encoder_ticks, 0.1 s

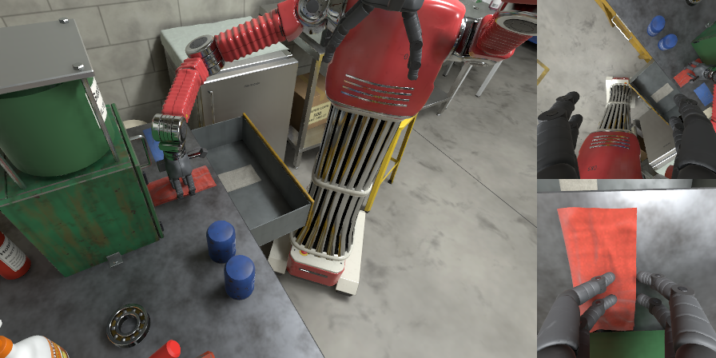R joints 38 61 -41 83 -112 86 147, 484 -501 883, 1 1 -100, 71 71 2, 30, tips 18 -23 147, 18 22 147, -18 23 147, -18 -23 147. L joints 124 -6 -80 51 -66 114 -25, 465 -76 1390, 0 0 -100, 0 -100 0, 126, tips 18 74 147, 18 -74 147, -18 -74 147, -18 74 147. Torso joints 519. Camera 1027 -123 1654, -65 -13 -75, -27 96 7
2476,2746,1585,2995,772,3024,3721,30,18,-23,147,18,22,147,-18,23,147,-18,-23,147,3464,1985,1134,2634,1298,3346,1766,126,18,74,147,18,-74,147,-18,-74,147,-18,74,147,519

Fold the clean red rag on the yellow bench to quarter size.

2473,2745,1585,2995,770,3020,3722,30,18,-23,147,18,23,147,-18,23,147,-18,-23,147,3464,1985,1134,2634,1298,3346,1766,126,18,74,147,18,-74,147,-18,-74,147,-18,74,147,519
